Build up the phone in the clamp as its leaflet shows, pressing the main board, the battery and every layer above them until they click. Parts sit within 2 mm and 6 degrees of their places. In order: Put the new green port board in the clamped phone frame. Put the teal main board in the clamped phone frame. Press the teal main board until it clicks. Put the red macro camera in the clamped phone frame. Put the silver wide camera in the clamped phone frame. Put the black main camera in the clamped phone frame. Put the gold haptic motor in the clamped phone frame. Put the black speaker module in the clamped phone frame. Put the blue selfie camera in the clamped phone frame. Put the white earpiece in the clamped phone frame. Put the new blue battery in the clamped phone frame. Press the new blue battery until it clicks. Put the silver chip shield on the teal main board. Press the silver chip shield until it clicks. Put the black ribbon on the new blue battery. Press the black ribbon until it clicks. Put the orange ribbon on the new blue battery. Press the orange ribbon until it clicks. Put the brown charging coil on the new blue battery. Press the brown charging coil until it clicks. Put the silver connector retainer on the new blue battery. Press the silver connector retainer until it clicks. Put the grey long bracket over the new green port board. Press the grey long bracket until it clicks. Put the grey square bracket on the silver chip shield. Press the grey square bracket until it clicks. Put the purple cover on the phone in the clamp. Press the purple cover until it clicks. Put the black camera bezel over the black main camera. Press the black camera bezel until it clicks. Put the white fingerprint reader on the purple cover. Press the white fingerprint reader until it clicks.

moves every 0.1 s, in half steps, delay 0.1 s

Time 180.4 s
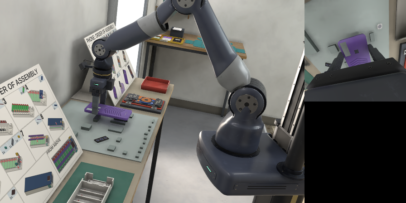C523 R473634543499600499520501598078e535520522

R577498571502498499500
R571500577
R561500584
R550498589
R540498596
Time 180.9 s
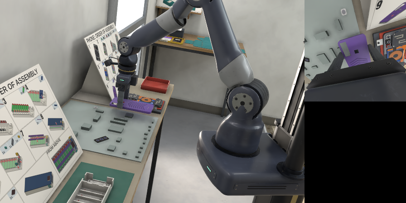C523 R492634564499600500519501598078e544517531

R536500596
R530504591
R526508581
R519514557
R512518535
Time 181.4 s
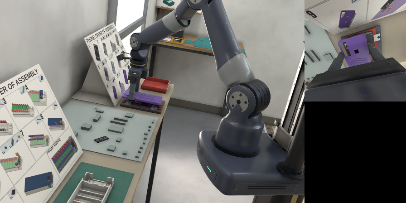C523 R500636588499600500520501598078e547522543

R504514514
hold
hold
hold
hold
hold
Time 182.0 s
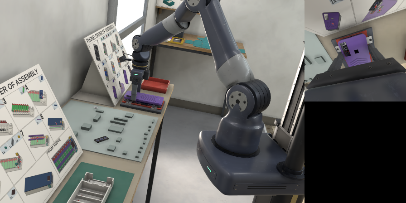C523 R501638591500600500520500598078e546523545

R501498497
hold
R501500497
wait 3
R502502499
R502506499
R500508500
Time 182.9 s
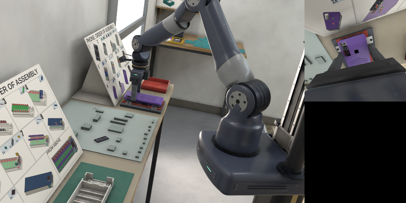C523 R501639591500600500520500598078e546524545

R500508500
R500506500
hold
hold
R502502499501500502510
R502500499501500502504
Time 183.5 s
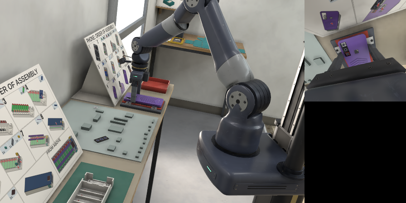C523 R501640591500600500520500598078e545524546

hold
hold
R499494498
R499486498
R502484499
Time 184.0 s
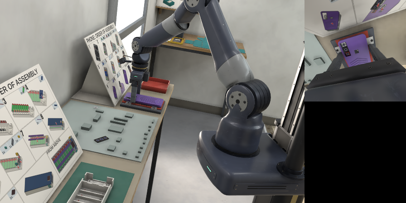C523 R501639591499600500520500598082e546524545

R502490499
hold
hold
R502498499500500500484
hold
hold
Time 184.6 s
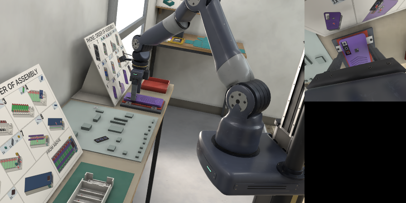C523 R501638591499600500520500598071e546523545

R500500500
R504500499
R515500497
R521498495
R523498494
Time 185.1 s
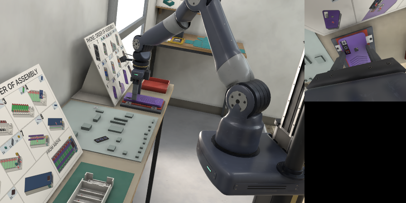C523 R503638590499600500520500598066e548522544

R523498494
R523500494497500499500
R521500495
R522500497
R518500498
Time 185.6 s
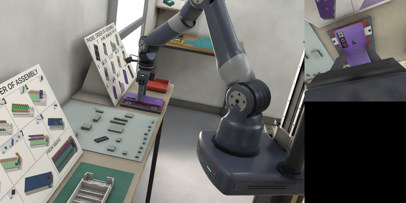C523 R509638589499600499520501598066e551520544

R508504497
R503510498
R502514499
R502518499
hold
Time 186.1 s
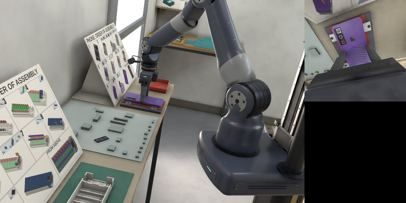C523 R510639589499600500520501598066e551520544

R502514499
R501504497
R501502497
R502500499
hold
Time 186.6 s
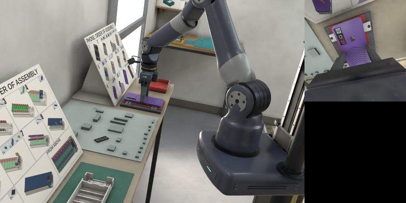C523 R510639589499600499520501598066e551520544

hold
R494484484500496500463
R488468465500492500500
R476472436500482500500
R469488415500474500500
R462498405500470500500
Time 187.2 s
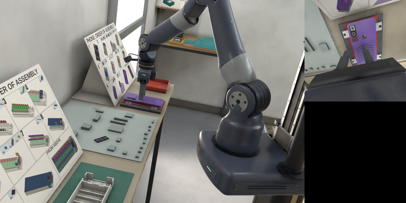C523 R506634576500600500507501600033e551516536

R463500402500470500500
R462498400500470500500
R462498400498468501500
R462500400498468501500
R463500402498470501500
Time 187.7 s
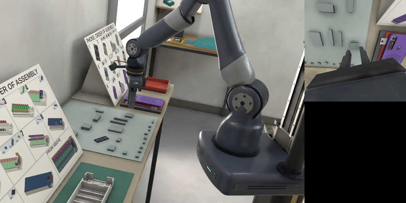C523 R495634550500600500478500597029e546513523

R463500402498470501500
R463500402498470501500
R462500400500470500500
R463498402500470500500
R463498402497468499500
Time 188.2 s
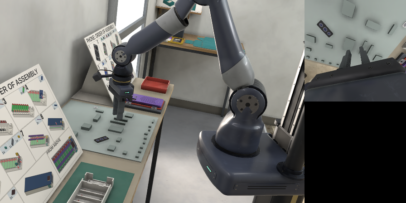C523 R484634522500600500451500587029e541513511

R464502406497470499500
R468514413498472501500
R472526427498474501500
R485534460500482500500
R495536486500490500500
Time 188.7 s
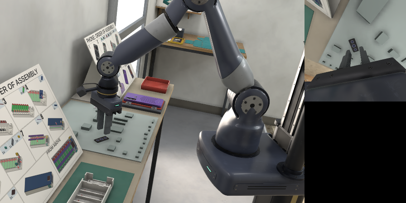C523 R476639502501600500431501573029e534518501

R501522497
R501508502
hold
hold
hold
hold
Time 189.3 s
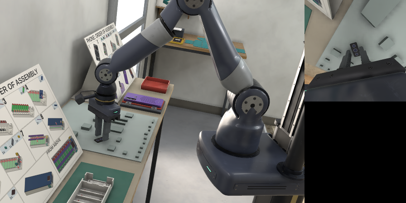C523 R476642502500600499430501572029e532519501

R501498502
R502498503
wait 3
R500506500
R500514500
hold
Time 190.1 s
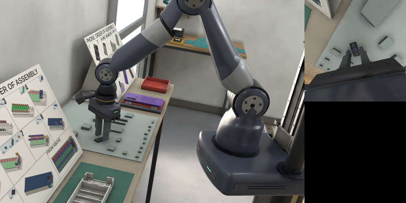C523 R476643502501600499430501572029e531520502

R503502501
hold
hold
R500500500500500500495
hold
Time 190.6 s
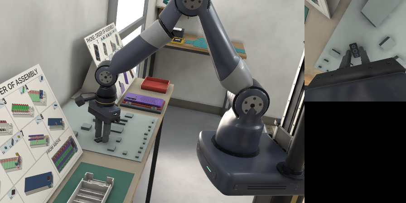C523 R476644502500600499430501572027e531520502

R501498502500500500495
hold
hold
hold
R502500499498500501495
hold
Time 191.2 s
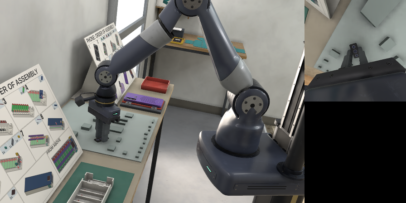C523 R476644502501600499430501572021e531520502

hold
hold
R503470505500504500500
R506446516500510500500
R512448547500520500500
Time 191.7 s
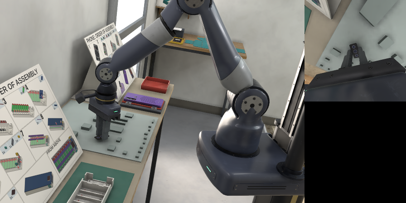C523 R477638503500600499433501574021e535517502

R520468580502530499500
R525484601500534500500
R525494606500534500500
R527498607502534499500
R528500609502534499500
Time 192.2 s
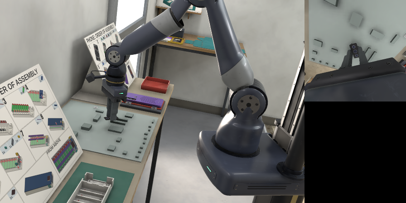C523 R483634529500600498458501591021e540515514

R525500606501534502500
R525500606501534502500
R525498606502534499500
R527498607502536499500
R527500607502534499500
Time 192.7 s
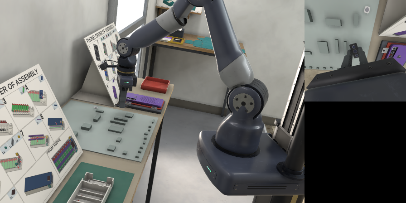C523 R490634559499600499490501599021e543516528

R527500605500532500500
R525500599500532500500
R523504591502530499500
R516514564502522499500
R510520537503512501500
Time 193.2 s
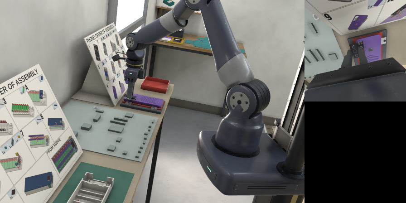C523 R496636584500600499517501598021e545522541

R504514514
hold
R500498500500500500500
hold
R501500497
hold
R501502497
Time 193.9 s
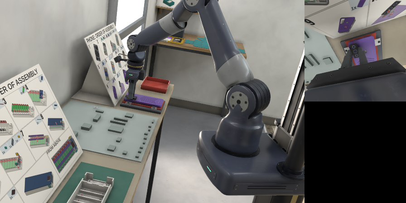C523 R496638586499600500519501598021e544523542

hold
hold
R502500499
R500502500
R500502500
R502502499
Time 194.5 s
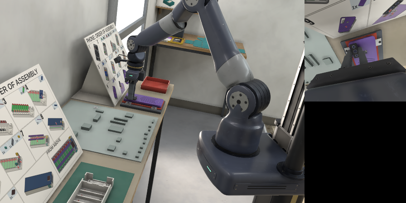C523 R496638585499600499519501598021e544523543

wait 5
R501502497
hold
hold
hold
R502502499500500500510
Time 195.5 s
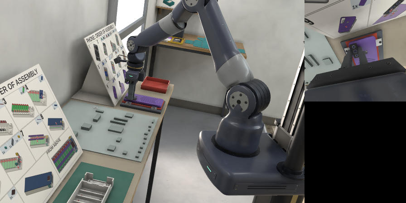C523 R496639585499600500519500598021e544523542

R502502499500500500505
hold
R500500500
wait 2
R499496498
R499492498
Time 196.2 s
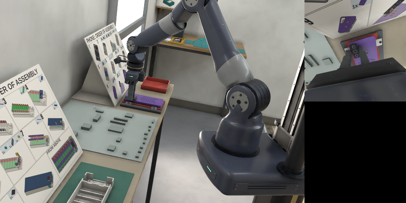C523 R496639585500600500519500598026e544523542

R502490499
hold
hold
hold
R500498500500500500484
hold
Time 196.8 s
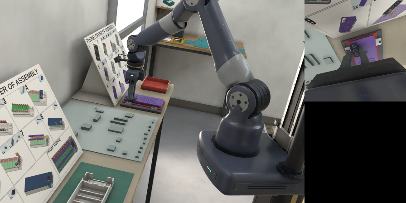C523 R496638585499600500519501598026e544523542

hold
hold
hold
hold
R502502499
R502506499
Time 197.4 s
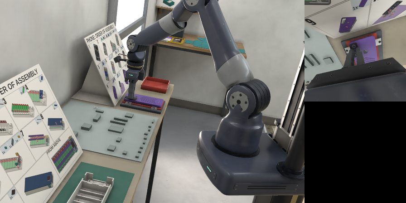C523 R496638585499600500519501598010e544523542

R502510499
R502514499
R502518499
hold
R502512499
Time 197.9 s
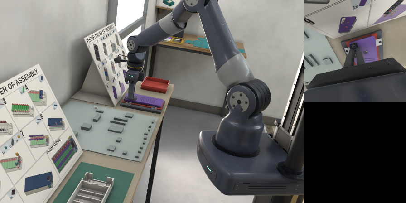C523 R496638585499600500519500598010e544523542

R502506499
R502502499
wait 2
R498488482500494500511
R492476462500484500500
R488476438500464500500
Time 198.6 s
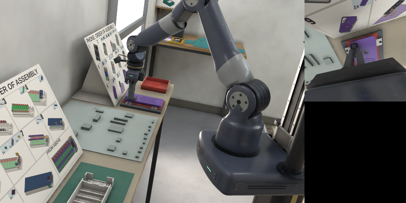C523 R496637583500600500516501599019e544521540

R484488422500448500500
R481496414500442500500
R480498412500438500500
R473498417500438500500
R464498425498440501500
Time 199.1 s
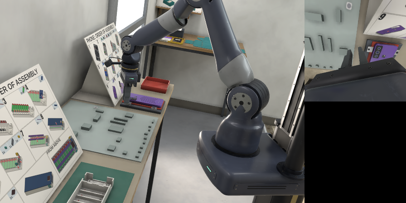C523 R490634562500600500466500594021e543517528

R444498456498440501500
R427500491500440500500
R421502519500440500500
R424504537500440500500
R434516545500444500500
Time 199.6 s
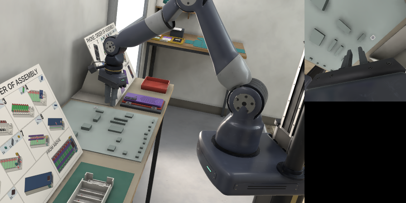C523 R473634556500600500420500560021e532525528

R445528540500448500500
R466534525500462500500
R487534509501478502500
R497520502
R502506499
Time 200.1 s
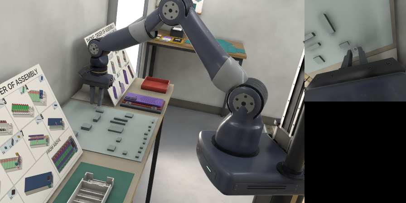C523 R462643564501600500404501529021e524535533

hold
hold
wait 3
R503496501
hold
hold
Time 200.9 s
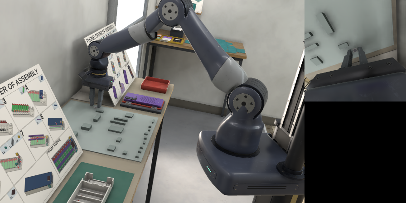C523 R462642564500600500404500529021e525534533

hold
R502508499
R502514499
R502510499
hold
hold
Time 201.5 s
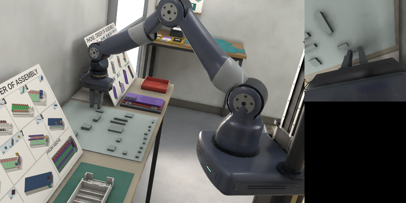C523 R462645564500600500404500529021e524535533

R502498499500500500495
hold
hold
R503500501498500501495
hold
hold
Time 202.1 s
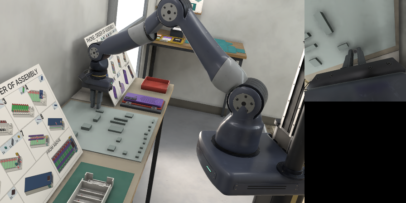C523 R463644564500600499404500529015e524535533

hold
R500500500502500499496
R500500500502500499505
hold
R502500499
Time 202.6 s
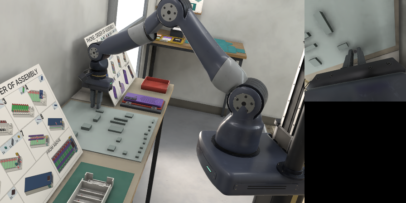C523 R462644564500600500404500529014e524536533

R502496499
R506474498
R516452499498498501500
R548450496500496500500
R582462496500496500500
R599478496500496500500
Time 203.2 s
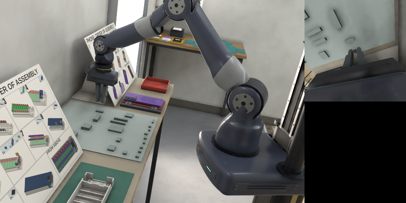C523 R472635563500600500404500527014e533526531

R602492504500496500500
R596498525500494500500
R587498547500494500500
R564500570501496497500
R545500588501496497500
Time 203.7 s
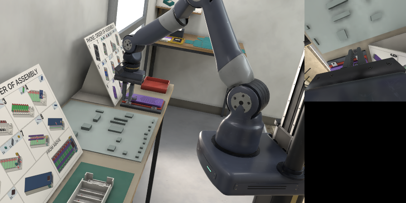C523 R496634572500600500403500523014e545518534

R530502591502496499500
R523506584500496500500
R516512559
R509516535503498501500
R503512515
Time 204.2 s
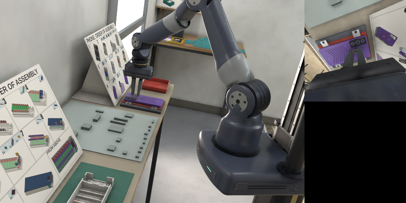C523 R501637591500600500402500519014e546523545

hold
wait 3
R502500499
R502502499
R502504499
hold
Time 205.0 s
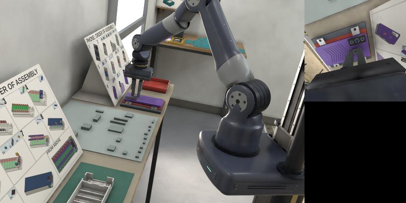C523 R501638592500600500402500519014e546524545

R502502499
R502502499
hold
hold
hold
R500500500500500500510
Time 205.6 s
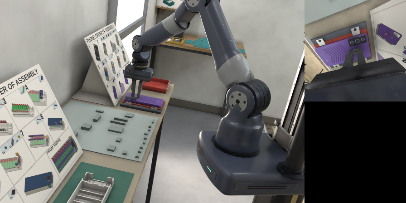C523 R501638592500600500402500519014e546524545

R500500500500500500505
hold
R502494499
R502490499
hold
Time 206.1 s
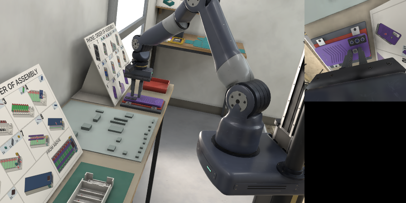C523 R501638592500600500402500519019e546523545

hold
hold
R502498499500500500487
hold
hold
hold
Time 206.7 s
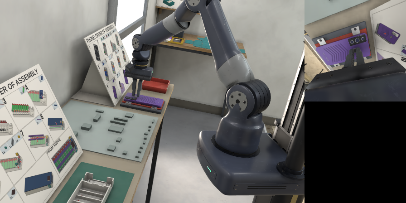C523 R501637592500600500402500519002e546523545

hold
hold
R500502500
R500506500498500501500
R500510500
R502514499
